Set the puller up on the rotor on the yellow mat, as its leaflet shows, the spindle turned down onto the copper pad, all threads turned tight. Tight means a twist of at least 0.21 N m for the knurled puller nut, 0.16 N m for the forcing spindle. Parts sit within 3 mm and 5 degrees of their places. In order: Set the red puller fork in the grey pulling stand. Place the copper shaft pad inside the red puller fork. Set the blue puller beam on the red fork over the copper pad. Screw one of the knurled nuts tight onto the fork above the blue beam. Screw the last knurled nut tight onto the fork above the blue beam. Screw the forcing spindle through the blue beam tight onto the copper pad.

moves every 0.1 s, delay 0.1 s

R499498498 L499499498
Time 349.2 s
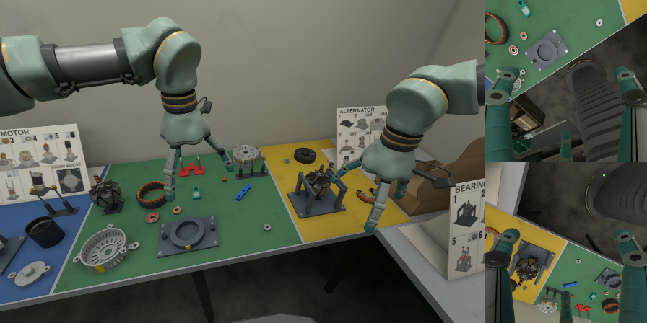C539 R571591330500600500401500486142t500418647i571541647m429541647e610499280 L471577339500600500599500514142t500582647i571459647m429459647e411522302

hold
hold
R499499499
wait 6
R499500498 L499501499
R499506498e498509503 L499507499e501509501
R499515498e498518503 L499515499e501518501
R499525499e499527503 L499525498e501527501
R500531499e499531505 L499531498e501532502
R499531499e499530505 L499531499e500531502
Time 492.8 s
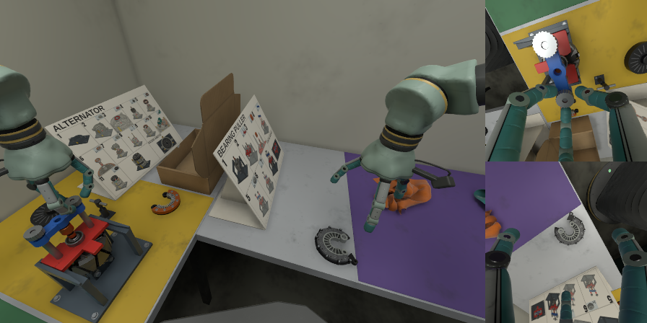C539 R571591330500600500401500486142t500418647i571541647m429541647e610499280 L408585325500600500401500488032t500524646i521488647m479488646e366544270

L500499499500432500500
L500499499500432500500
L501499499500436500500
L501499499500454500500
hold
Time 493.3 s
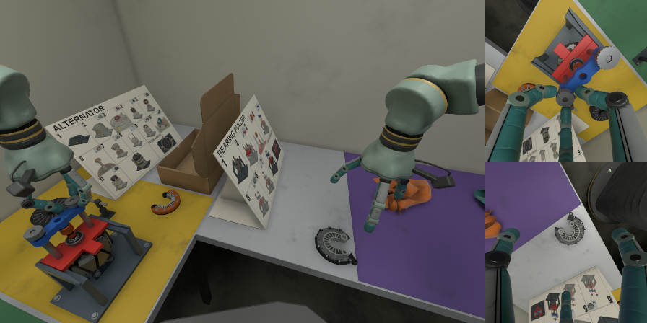C539 R571591330500600500401500486142t500418647i571541647m429541647e610499280 L408585325500600500456500410032t500524646i521488647m479488646e367548272

hold
hold
L500498498500500500500
Lt500497500i496502500m503502500
Lt500496500i495502500m504502500
L500499499500501500500i496502500
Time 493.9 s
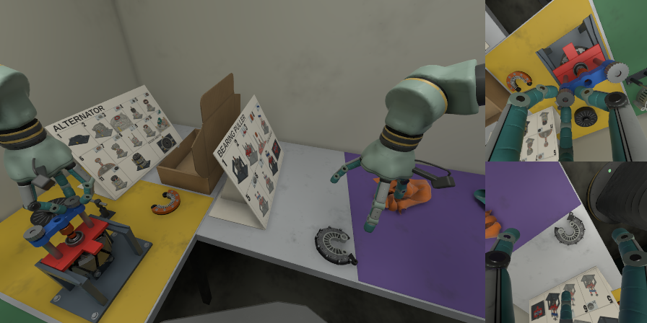C539 R571591330500600500401500486142t500418647i571541647m429541647e610499280 L408585325500600500467500406027t500521646i519489647m481489646e367549272

L500499499500506500500t500499500i497502499
L500499499500514500500t500494498i490506495m508505496
L500499499500531500500t500490495i485509491m513508492
L499499499500547500500t500488494i483510490m515508491
L499498499501558500500t500490495i485510491m514507493
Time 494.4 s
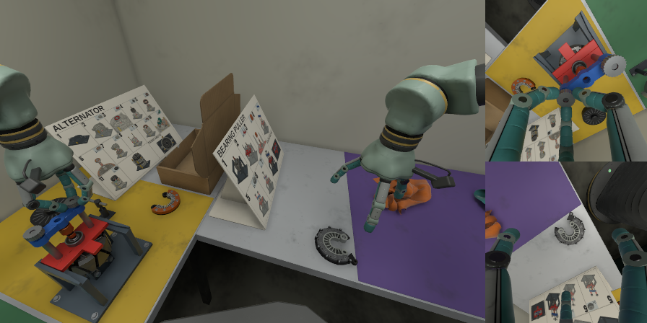C539 R571591330500600500401500486142t500418647i571541647m429541647e610499280 L408586325500600500441500419022t500519645i516490646m484491645e367547272

L499498498501562500500t500489495i484510491m514507493
L499498498501563500500t500487494i481512489m517509491
L499498499500563500500t500485493i479513487m520511489
L499498499500563500500t500484491i477515485m522512486
L500498499500563500500
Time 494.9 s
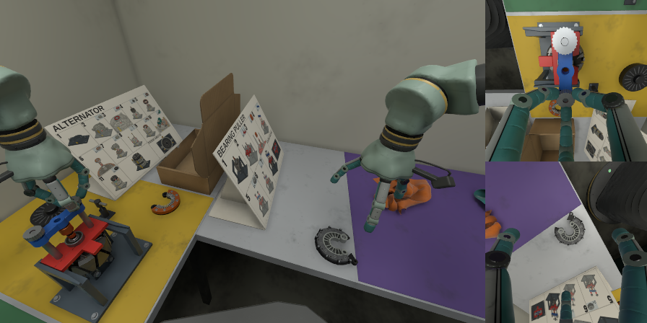C539 R571591330500600500401500486142t500418647i571541647m429541647e610499280 L408586325500600500400500499021t500518645i516490646m484491645e366543270

L500498498501563500500t500484492
L500498498500563500500
L499498498500563500500
L499497499500563500500
L499497498501563500500
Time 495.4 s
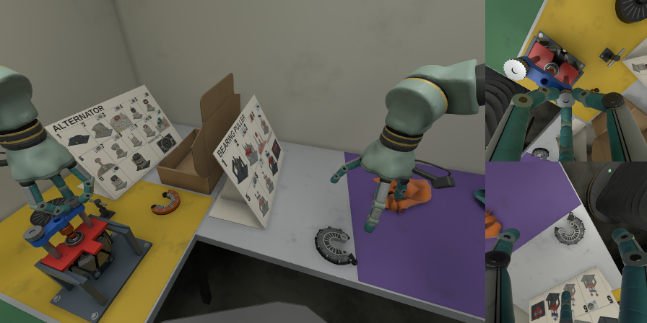C539 R571591330500600500401500486142t500418647i571541647m429541647e610499280 L408586325501600499440501580021t500518645i515490646m483491645e366538269

L499497498501563500500
L499498498501563500500
L499498499500561500500t500483491i479515486m524510486
L500498499500549500500
L500497499500535500500i481517486m525508486
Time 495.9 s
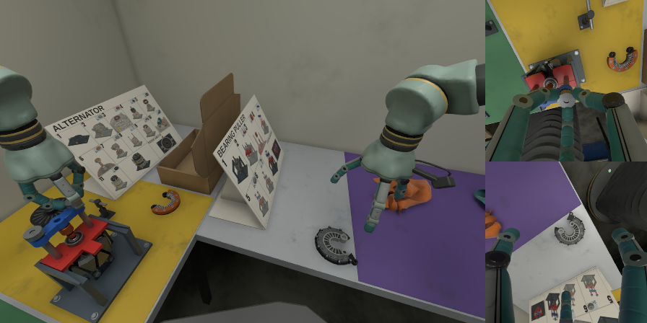C539 R571591330500600500401500486142t500418647i571541647m429541647e610499280 L408586325500600500524500597022t500519645i514488646m482493645e367535268

L500497498500524500500
L499498498500520500500i483520486m526505486
L499498499500516500500
L499498499501511500500i484522486m527503486
L499497499501508500500
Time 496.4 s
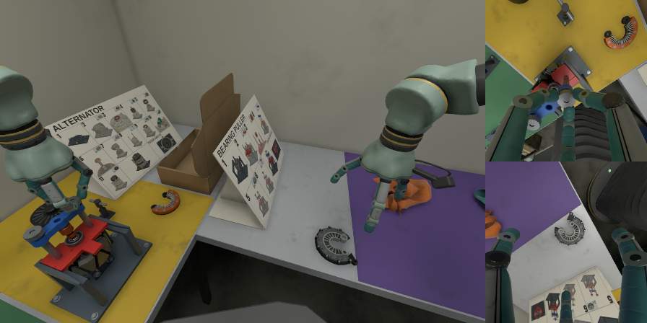C539 R571591330500600500401500486142t500418647i571541647m429541647e610499280 L408586325500600499551500586021t500519645i514489646m482494645e367534268

L499498498500507500500
L500498499500507500500
L500498499500507500500
L500498499500506500500
L500498499500507500500
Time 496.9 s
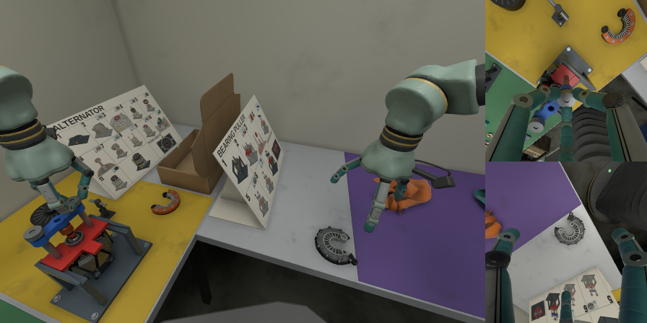C539 R571591330500600500401500486142t500418647i571541647m429541647e610499280 L408586325500600500559500581021t500519645i515491646m483492645e367534268

L500499499500500500500
hold
hold
hold
Lt499482491i482517487
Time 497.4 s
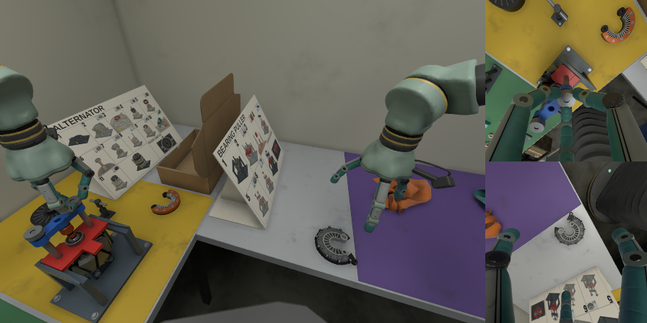C539 R571591330500600500401500486142t500418647i571541647m429541647e610499280 L408586325500600499559500581021t500519645i516492646m484491645e367534268

hold
L500499499500504500500
L500499499500510500500
L500499499500515500500
L500499499500516500500
L500498499500513500500
hold
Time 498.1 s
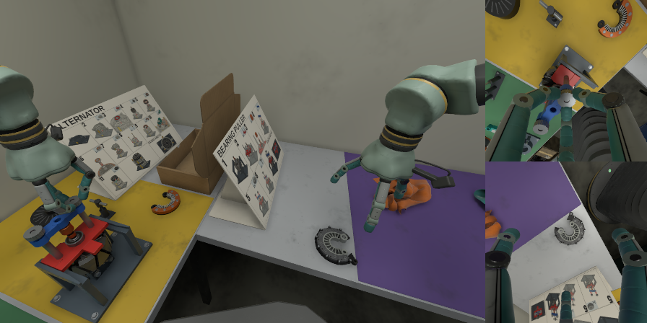C539 R571591330500600500401500486142t500418647i571541647m429541647e610499280 L408586325500600499570500571021t500519645i515491646m483491645e367533268

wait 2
Lt499484491i483513489m522509487
Lt500492497i493508496m511503496
Lt500501500i501500500m500499500
L500499498t500502500i502500500m499499500
Lt500503500i503499500m499498500
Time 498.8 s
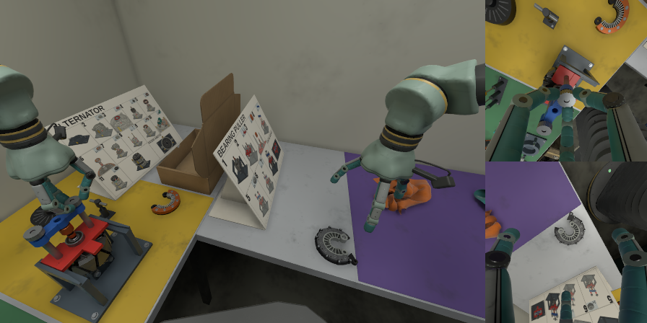C539 R571591330500600500401500486142t500418647i571541647m429541647e610499280 L408585325500600499573500568025t500521646i516489646m481491646e367533268

L500497499t500503500i503499500m498498500
L497485503t500505500i506497500m496496500
L493474510501498500500i506497500
L484475524501494500500t500503501m497497501
L475486538500490500500
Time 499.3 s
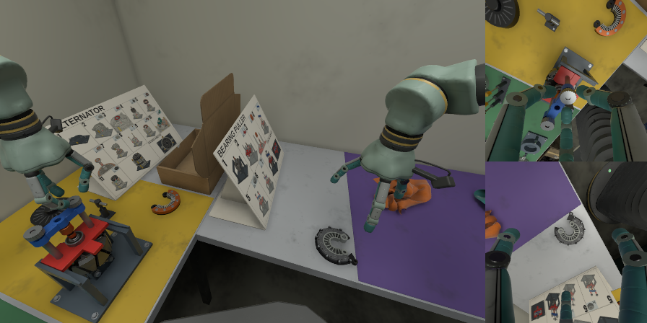C539 R571591330500600500401500486142t500418647i571541647m429541647e610499280 L406579328501600500572500570037t500527646i523486646m477487646e369530269

L468500549500487500500i501500501
L466510552500485501500t500501500
L468522548501483501500
L471534542501482501500
L477546532501482501500
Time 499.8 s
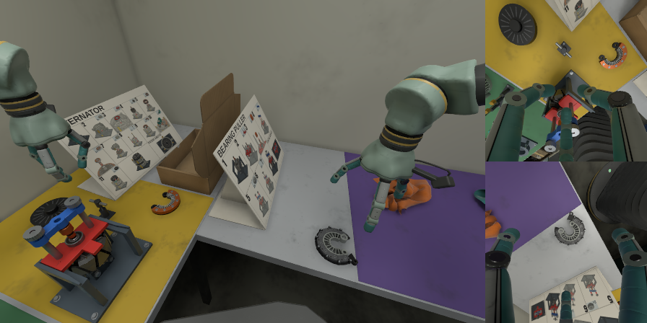C539 R571591330500600500401500486142t500418647i571541647m429541647e610499280 L392585349501600499555500584039t500528647i524486647m476487647e377532280

L483554524501482501500
L489557515501484501500
L494554509501487500500
L497545504501491500500
L499534501501494500500
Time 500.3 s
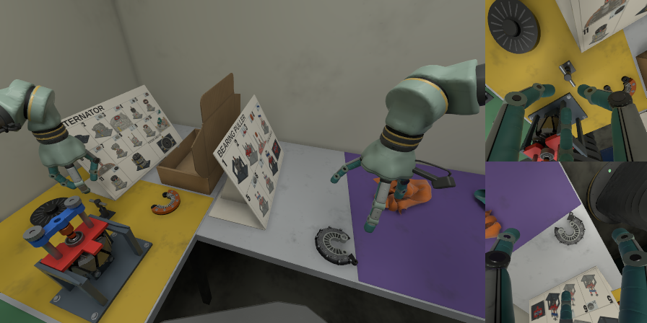C539 R571591330500600500401500486142t500418647i571541647m429541647e610499280 L388608357500600500535500594039t500528647i524486647m476487647e379546286

L499519499
L500508499
hold
hold
hold
L501510499500499500500
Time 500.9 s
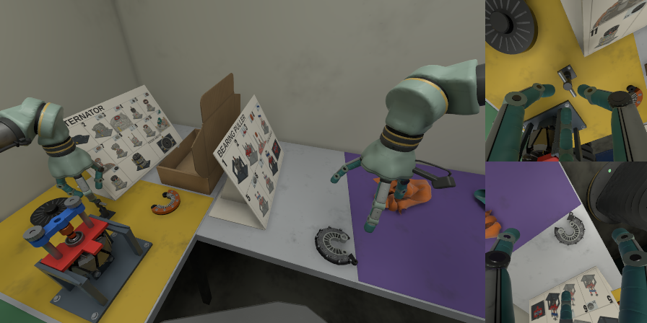C539 R571591330500600500401500486142t500418647i571541647m429541647e610499280 L387613357500600500532500595039t500528647i524486647m476487647e378549287

L501522500
L501529500
L500526500
L500519499
L500514499
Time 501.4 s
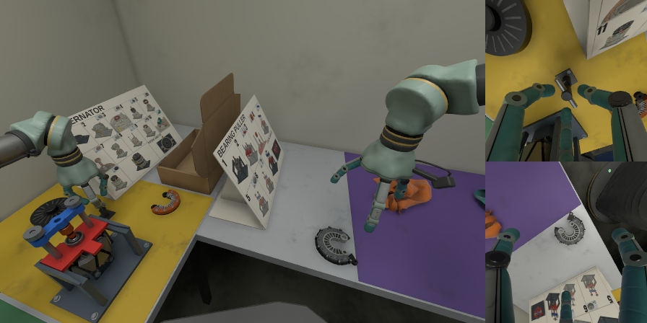C539 R571591330500600500401500486142t500418647i571541647m429541647e610499280 L387623357500600500532500595039t500528647i524486647m476487647e379555287

L500508498
hold
hold
hold
Lt500496500i496502500m504502500
Lt500488500i489506500m511506500
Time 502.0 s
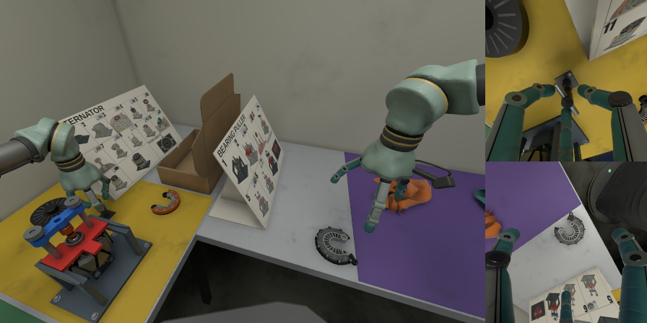C539 R571591330500600500401500486142t500418647i571541647m429541647e610499280 L387625357500600500532500595038t500527647i523487647m477487647e379556287

Lt500488500i489506500m511506500
Lt500488500i489507500m511506500
Lt500497499i496503498m504503498
Lt500494496i492505494m508505494
Lt500489493i487509490m513509490
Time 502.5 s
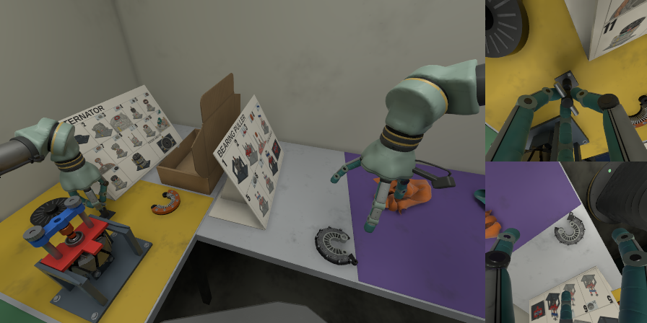C539 R571591330500600500401500486142t500418647i571541647m429541647e610499280 L387625357500600500532500595015t500517647i512492646m488492646e379556287

Lt500488493i487509491m514509491
Lt500487494
hold
L501492499
L501485499
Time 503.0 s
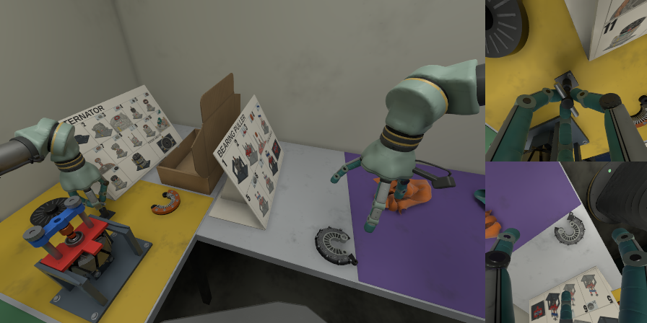C539 R571591330500600500401500486142t500418647i571541647m429541647e610499280 L387625357500600500532500595012t500516646i511493645m489492645e379556287

L501470499
L501459497500498500500
L502446494500491500500
L503439491500482500500i488509493m512510493
L506436486500472500500
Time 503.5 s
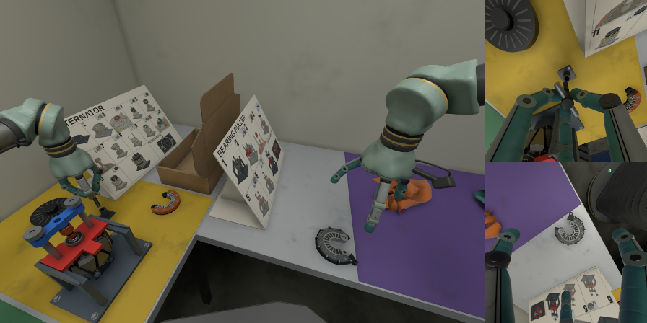C539 R571591330500600500401500486142t500418647i571541647m429541647e610499280 L388608356500600500523500597012t500516646i511493645m489492645e378546286

L509437481500465500500
L513441473499460500500
L515444468499457500500
L517448462499455499500
L518451459500454500500
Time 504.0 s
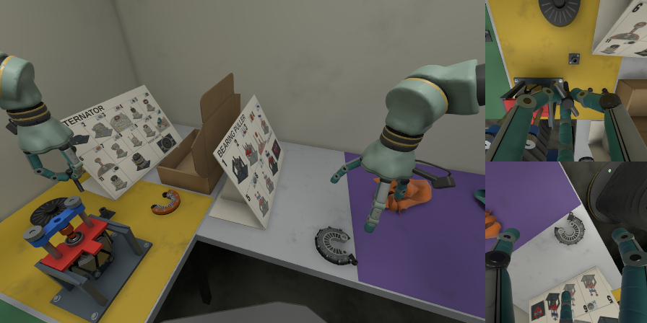C539 R571591330500600500401500486142t500418647i571541647m429541647e610499280 L393583346500600500466500594012t500516646i511493645m489493646e374534278

L520454456500454500500
L521456455500454500500
L522458453499457499500
L522463452499460499500
L521479455499466499500
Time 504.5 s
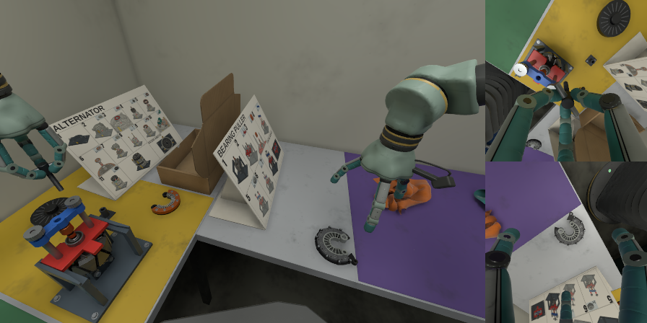C539 R571591330500600500401500486142t500418647i571541647m429541647e610499280 L401565327500600501416500554012t500516646i511493645m489493646e369527267

L518498460499473500500
L512514473499482500500
L506521486
L502516496500496499500
hold
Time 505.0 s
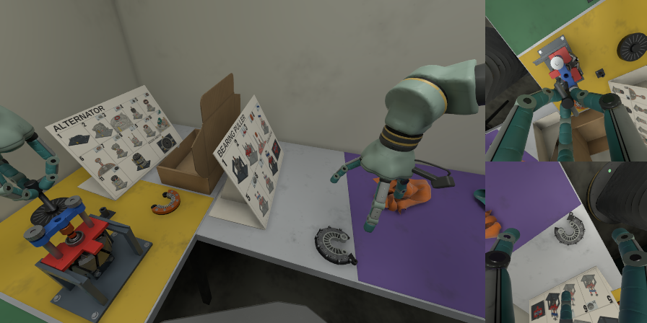C539 R571591330500600500401500486142t500418647i571541647m429541647e610499280 L406569316500600500404500530012t500516646i511493645m489493646e365532263

Li489509493m511510492
hold
hold
L500500498
L499502498
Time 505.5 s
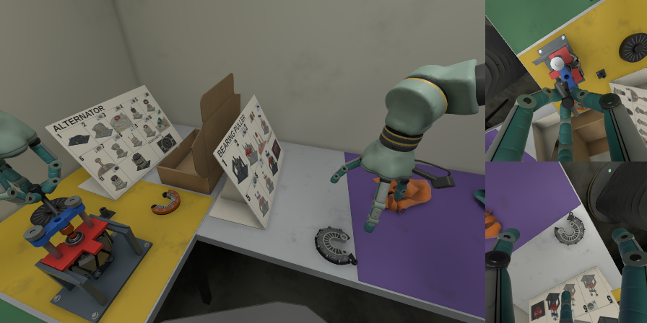C539 R571591330500600500401500486142t500418647i571541647m429541647e610499280 L406569316500600500404500529012t500516646i511493645m489493645e365532263

L498504498
L498505498
L498505497
L498505497
L498505497
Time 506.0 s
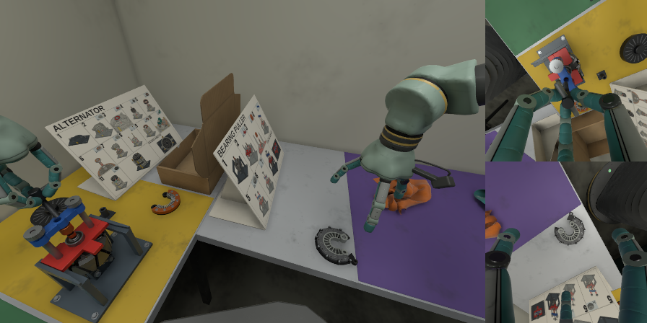C539 R571591330500600500401500486142t500418647i571541647m429541647e610499280 L405572316500600500404500529012t500516646i511493645m489493645e364534262

L499505498
L499505499t500486493m510511493
L500505499
L500505499
L501505499
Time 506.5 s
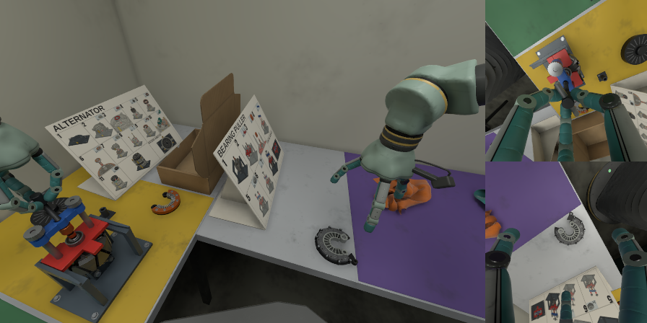C539 R571591330500600500401500486142t500418647i571541647m429541647e610499280 L405575315500600500404500529012t500516646i511493645m489493645e363536262

L502505499
L503505499
L504505499
L503504499
L503503499
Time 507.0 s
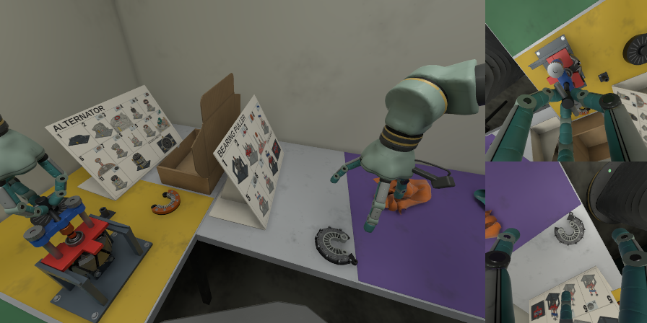C539 R571591330500600500401500486142t500418647i571541647m429541647e610499280 L406577315500600500404500529012t500516646i511493645m489493646e363537262

hold
hold
L501498499
Li490509493
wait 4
L501499499500523500500
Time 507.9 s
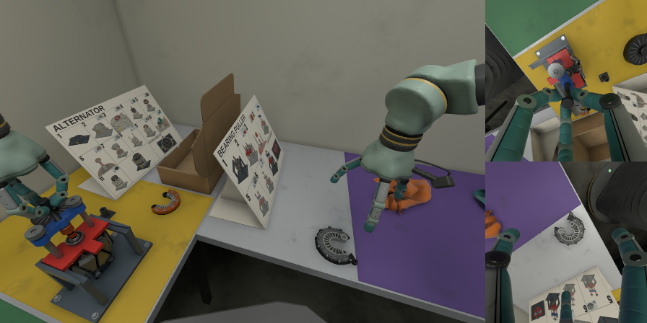C539 R571591330500600500401500486142t500418647i571541647m429541647e610499280 L406577315500600500404500529012t500516646i511493645m489493646e363537262

L500499499500547500500
L500499499500566500500
L500499499500570500500
L500499499500570500500i491511494
L500499499500571500500
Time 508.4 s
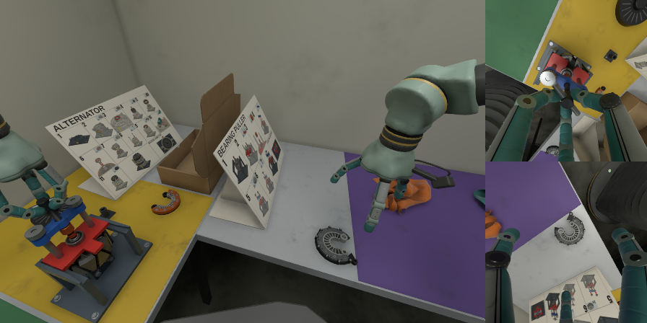C539 R571591330500600500401500486142t500418647i571541647m429541647e610499281 L405578315500600500448500585012t500516646i511492645m489494646e363534261

L499499500500571500500
L499499500500571500500
L500499501500571500500
L500499501500567500500
L500499501500548500500
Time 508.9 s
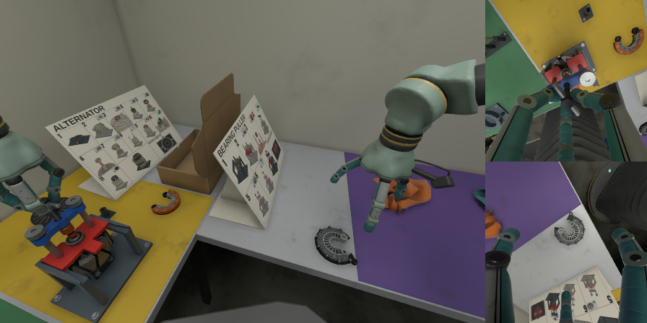C539 R571591330500600500401500486142t500418647i571541647m429541647e610500281 L405578315500600500548500588012t500516646i511492646m489493646e364531260

hold
hold
hold
Lt500486493i492513493m511509493
Lt500489495i493508495m509507495
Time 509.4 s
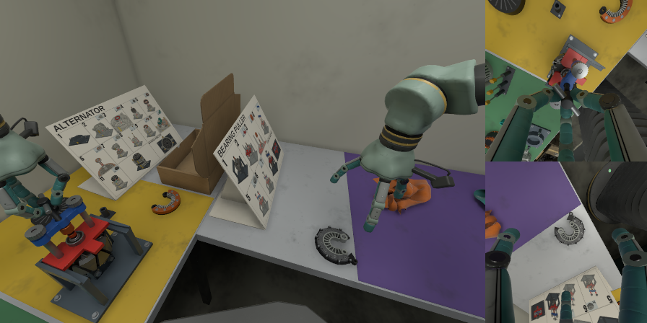C539 R571591330500600500401500486142t500418647i571541647m429541647e610500281 L405578316500600499573500568012t500516646i511492646m489493646e364530260

L502499500t500496498i498503498m503503498
L504499501t500501500i501500500m499500500
Lt500502500i502499500m498500500
Lt500504500i503500500m497500500
L502498500t500505500i503500499m496500499
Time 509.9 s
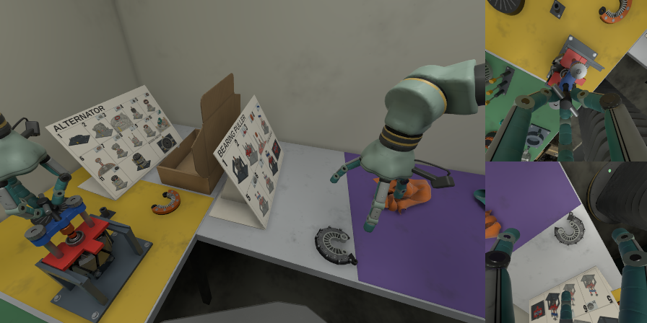C539 R571591330500600500401500486142t500418647i571541647m429541647e610500281 L405578316500600499573500568018t500517646i513489646m487491646e364530260

L502497499t500512501i513496500m487495500
Lt500519501i523491500m477489500
L502496499t500520501i529488499m473486499
L502497498t500513500i520491499m485492500
L503497498i505497500m496497500
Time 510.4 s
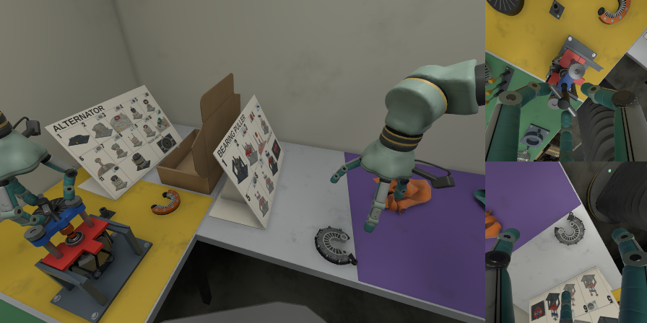C539 R571591330500600500401500486142t500418647i571541647m429541647e610499280 L406577316500600500573500569068t500540647i538479646m462479646e364530260

L503497497i497501501m502501501
L504497497i495502501
L504498497m502501500
L504499498
L504499498
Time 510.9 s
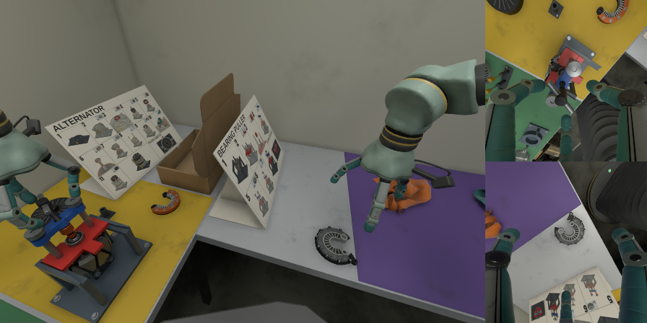C539 R571591330500600500401500486142t500418647i571541647m429541647e610499280 L407577315500600500573500569070t500543647i537479647m463479647e365530261

L505499499500501500500
L511499504500503500500
L517499510500506500500
L524499511500508500500
L527499506500509500500
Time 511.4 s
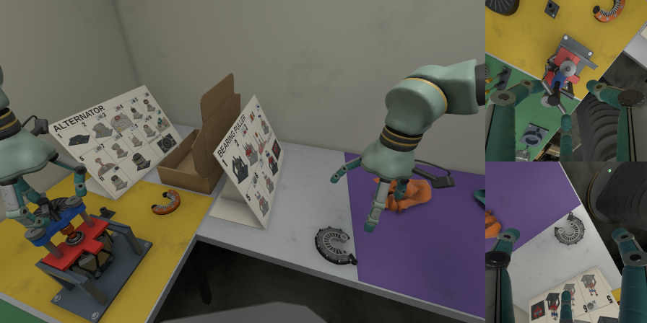C539 R571591330500600500401500486142t500418647i571541647m429541647e610499281 L411577317500600499575500566071t500543647i538476647m463479647e367529265

L528499495501508500500i499503500
L525499485501508500500
L518499475501508500500i497503500
L509499470500509500500i496503499
L498499468500508500500
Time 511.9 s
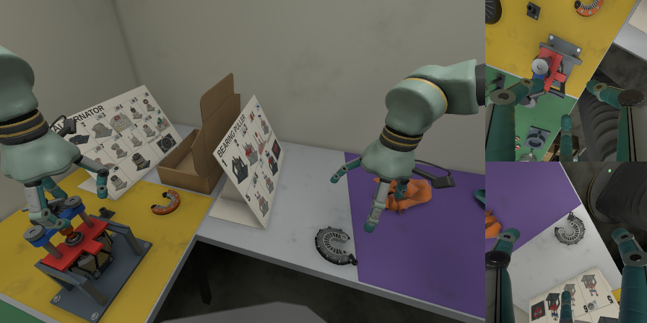C539 R571591330500600500401500486142t500418647i571541647m429541647e610499280 L421577313499600500583500556071t500543647i539479647m463479647e368528267

L488498470500508499500i496501499
L479499477499508499500i496500500
L473499484499508500500i497498500
L470500496499508500500i498497500
L471500505500508500500i500495500
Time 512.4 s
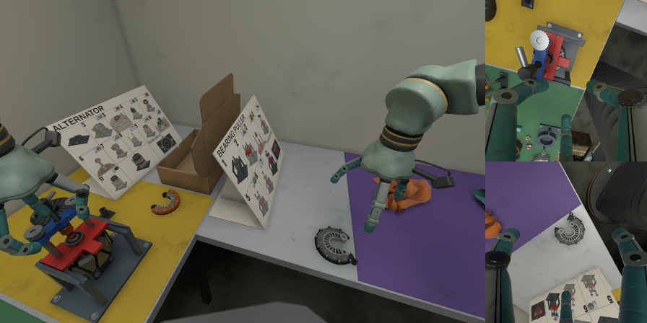C539 R571591330500600500401500486142t500418647i571541647m429541647e610500280 L414577304500600500589500545067t500543647i534483646m463479647e362530257

L477500516500508500500i502495501
L485500522500508500500i504495501
L497500525500508500500i505496501
L507500523500509500500i506498501
L517499517500509500500i506500501
